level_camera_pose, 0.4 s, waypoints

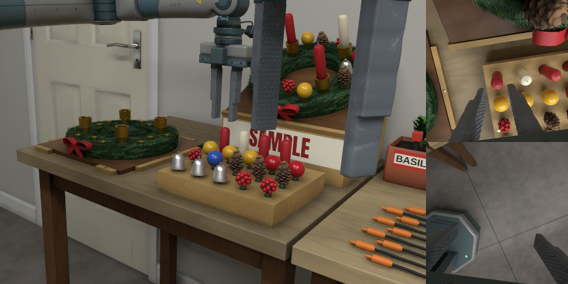R 80 90 361, 0 100 0, 38 0 -92, 128. L 35 215 1035, -1 100 1, 81 1 -59, 37. Base. Camera 358, 1 26 96, 100 -4 0
R520522340500600500538500408128 L509554509499600501581501441037 B500500500

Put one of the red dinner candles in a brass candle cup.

L510568510500600500581500441037
